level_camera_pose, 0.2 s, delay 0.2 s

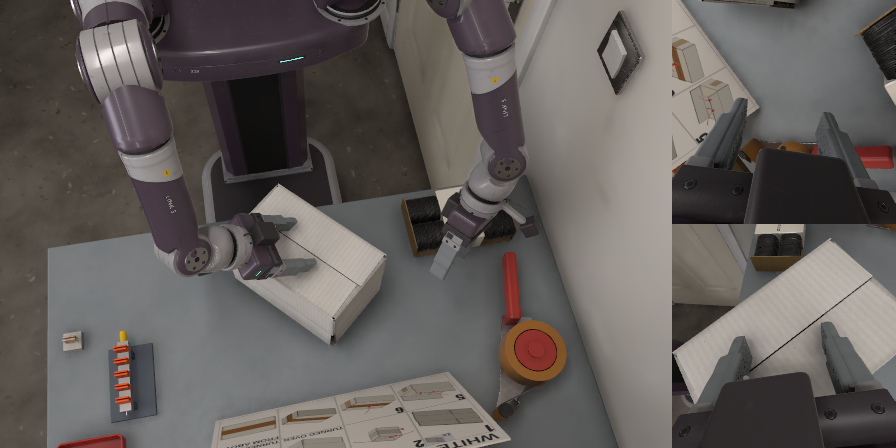R -52 1023 435, 68 66 31, 42 0 -91, 70. L 209 1059 424, -24 88 -40, 59 46 66, 70. Base. Camera 1205, 1 91 42, 100 -1 0
R487756359568566531542500409070 L552765356476588460559546566070 B500500500

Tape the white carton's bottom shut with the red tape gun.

R487757359568567532542501409070 L571771354489589457591526531070
